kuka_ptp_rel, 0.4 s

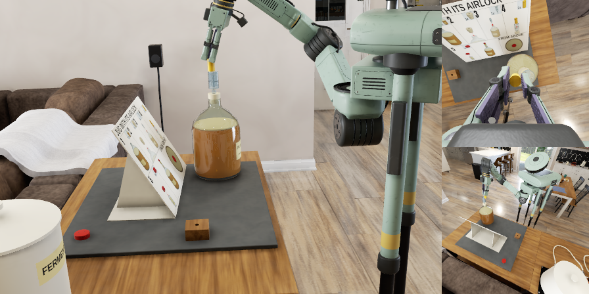R joints 61 116 -53 84 110 -109 21, 710 -82 420, 29 9 -95, 27 -96 -1, 21. Torso joints 617. Base. Camera -61 1311 633, 45 -84 -31, -89 -46 -4

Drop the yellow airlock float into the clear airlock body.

PTP_REL {A1 0.52, A2 -0.12, A3 -0.73, A4 -2.96, A5 -0.95, A6 -0.25, A7 -3.76}
GRIP(0.0)
